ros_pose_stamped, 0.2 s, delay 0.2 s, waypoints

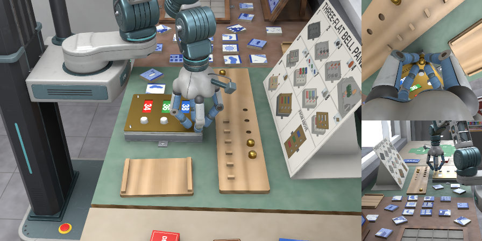R 415 -308 57, 0 0 -100, -98 -19 0, 24, tips 0 -22 158, 22 0 157, 0 21 157, -22 0 158. Base. Camera 457 -1209 725, -7 80 -59, 100 7 -3
pose: {position: {x: 0.4146, y: -0.3081, z: 0.0567}, orientation: {x: -0.770, y: 0.638, z: -0.001, w: 0.000}}
gripper: {position: 0.0237}
thumb: {thumb_x: 0.0000, thumb_y: -0.0215, thumb_z: 0.1577}
index: {index_x: 0.0218, index_y: 0.0000, index_z: 0.1574}
middle: {middle_x: 0.0000, middle_y: 0.0211, middle_z: 0.1573}
ring: {ring_x: -0.0223, ring_y: 0.0000, ring_z: 0.1575}
base: {forward: 0.0000, left: 0.0000, turn_left: 0.000}

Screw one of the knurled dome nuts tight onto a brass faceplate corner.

pose: {position: {x: 0.4147, y: -0.3081, z: 0.0564}, orientation: {x: -0.977, y: 0.214, z: -0.001, w: 0.000}}
gripper: {position: 0.0239}
thumb: {thumb_x: 0.0000, thumb_y: -0.0212, thumb_z: 0.1578}
index: {index_x: 0.0215, index_y: 0.0000, index_z: 0.1576}
middle: {middle_x: 0.0000, middle_y: 0.0214, middle_z: 0.1578}
ring: {ring_x: -0.0222, ring_y: 0.0000, ring_z: 0.1575}
base: {forward: 0.0001, left: 0.0000, turn_left: -0.001}
